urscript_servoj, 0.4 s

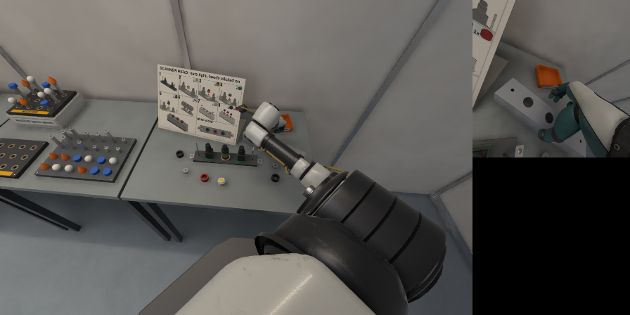R joints 1 40 95 3 -84 76, 395 -547 926, 1 -1 -100, 31 -95 1, 69, tips 15 5 124, 24 89 126, 6 88 126, -10 40 65, -22 39 60. Torso joints 445. Base. Head -41 53. Camera 46 -56 1539, 45 -40 -80, -66 -75 0
servoj([0.0099, 0.6959, 1.6608, 0.0561, -1.4740, 1.3217])
rq_move(73)
set_thumb([0.015, 0.005, 0.124])
set_index([0.024, 0.089, 0.126])
set_middle([0.006, 0.088, 0.126])
set_ring([-0.010, 0.040, 0.065])
set_little([-0.022, 0.039, 0.060])
set_torso([0.445])
set_base([0.000, 0.000, 0.0000])
set_head([-0.7192, 0.9207])

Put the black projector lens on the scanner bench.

servoj([0.0794, 0.5167, 1.8333, -0.0787, -1.5852, 1.0874])
set_middle([0.006, 0.089, 0.125])
set_little([-0.021, 0.040, 0.059])
set_base([0.000, 0.000, -0.0005])
